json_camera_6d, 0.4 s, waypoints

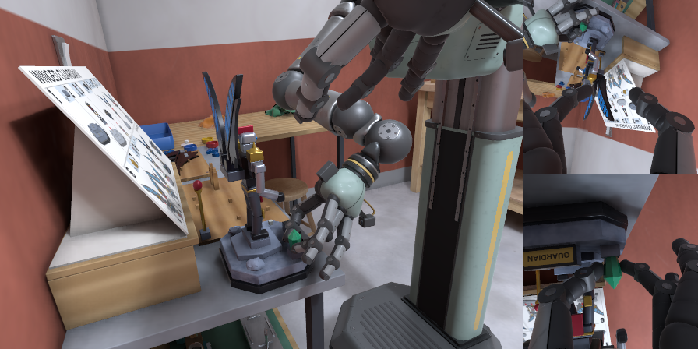R 56 109 532, -70 71 -8, 37 25 -90, 17, tips 0 -17 143, 23 77 145, 0 18 146, -23 78 145. L 64 -68 292, -39 57 72, -72 30 -62, 44, tips 0 32 145, 23 -103 129, 0 -30 147, -23 -102 129. Base. Camera 345, -8 -94 -34
{"right": {"position": [0.056, 0.109, 0.532], "rotation": [0.615, 0.657, 0.437, 0.365, 0.254, -0.896], "gripper": 0.017, "thumb": [0.000, -0.017, 0.143], "index": [0.023, 0.077, 0.145], "middle": [0.000, 0.018, 0.146], "ring": [-0.023, 0.078, 0.145]}, "left": {"position": [0.064, -0.068, 0.292], "rotation": [0.570, 0.766, -0.296, -0.723, 0.298, -0.623], "gripper": 0.044, "thumb": [0.000, 0.032, 0.145], "index": [0.023, -0.103, 0.129], "middle": [0.000, -0.030, 0.147], "ring": [-0.023, -0.102, 0.129]}, "base": [0.000, 0.000, 0.000]}

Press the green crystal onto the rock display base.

{"right": {"position": [0.062, 0.105, 0.533], "rotation": [0.614, 0.656, 0.438, 0.365, 0.255, -0.895], "gripper": 0.024, "thumb": [0.000, -0.020, 0.143], "index": [0.023, 0.080, 0.144], "middle": [0.000, 0.021, 0.146], "ring": [-0.023, 0.081, 0.144]}, "left": {"position": [0.065, -0.068, 0.292], "rotation": [0.570, 0.766, -0.296, -0.723, 0.298, -0.623], "gripper": 0.044, "thumb": [0.000, 0.032, 0.145], "index": [0.023, -0.103, 0.129], "middle": [0.000, -0.029, 0.146], "ring": [-0.023, -0.102, 0.130]}, "base": [0.000, 0.000, 0.000]}
